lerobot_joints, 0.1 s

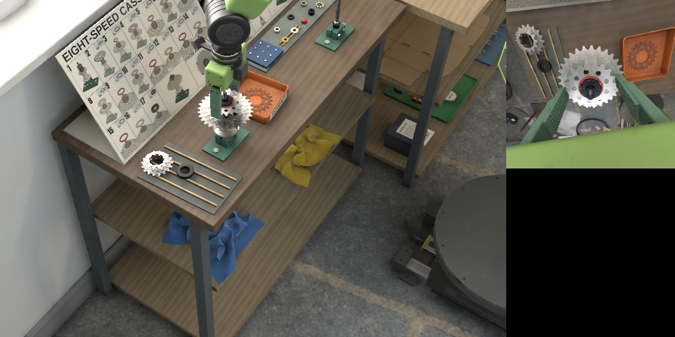R joints 1 43 105 -3 30 31, 855 -24 145, 3 -2 -100, -51 -86 0, 82. Torso joints 661. Base. Camera 931 1212 1427, -7 -63 -78, -99 10 1
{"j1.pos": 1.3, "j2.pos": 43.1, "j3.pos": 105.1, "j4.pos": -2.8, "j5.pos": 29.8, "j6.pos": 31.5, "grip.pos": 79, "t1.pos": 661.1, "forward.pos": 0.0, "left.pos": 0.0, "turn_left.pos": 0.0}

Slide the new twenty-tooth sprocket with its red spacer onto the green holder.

{"j1.pos": 1.4, "j2.pos": 43.5, "j3.pos": 105.1, "j4.pos": -2.8, "j5.pos": 29.4, "j6.pos": 31.5, "grip.pos": 70, "t1.pos": 661.1, "forward.pos": -0.1, "left.pos": 0.1, "turn_left.pos": 0.0}
